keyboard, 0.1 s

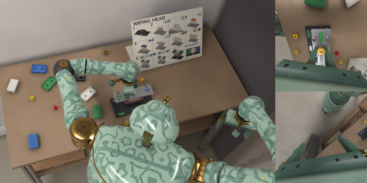R 509 1199 527, 0 100 0, -95 0 30, 110. L 76 1399 795, 0 100 0, -6 0 100, 24. Base. Camera 1506, 8 86 50, 100 -9 0

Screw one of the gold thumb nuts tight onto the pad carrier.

L> e13 x24
